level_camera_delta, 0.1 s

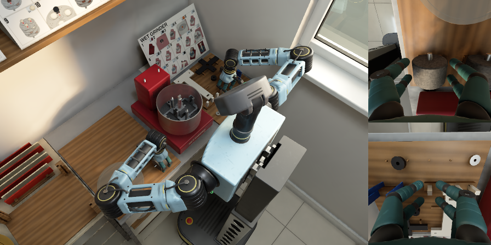R 234 1218 966, 0 100 0, -70 0 -72, 22, tips 19 -19 132, 19 19 131, -19 19 131, -19 -19 131. L -105 1256 552, 0 100 0, -72 0 70, 73, tips 19 45 131, 19 -45 131, -19 -45 131, -19 45 132. Base. Camera 1311, 1 85 52, 100 -1 0

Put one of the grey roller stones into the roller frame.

R500500500500500500501t500500500i500500500m500500500r500500500 L500500500500500500491t500495500i500505500m500504500r500496500 B500500500
